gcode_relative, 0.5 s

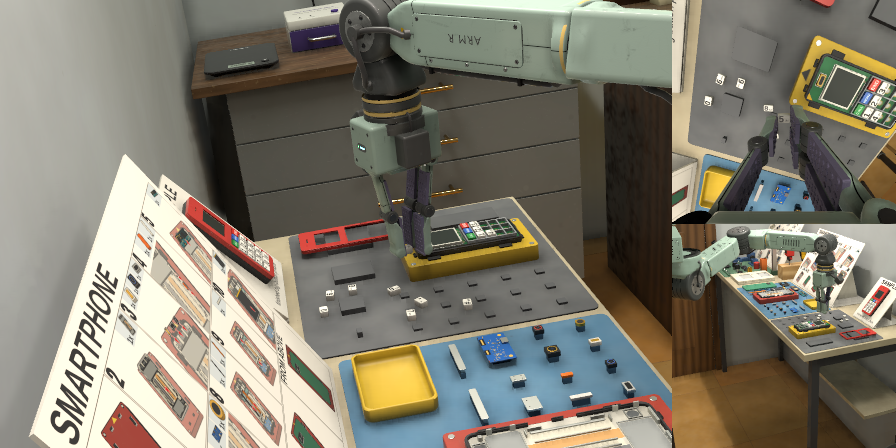R 744 -2 828, 1 1 -100, -91 -41 -1, 13. Base. Camera 801 934 1259, 2 -92 -39, -99 4 -14

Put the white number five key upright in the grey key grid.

G91 G1 X-85.9 Y-52.8 Z-0.2 A-0.1 B-0.3 C55.1 S11.3
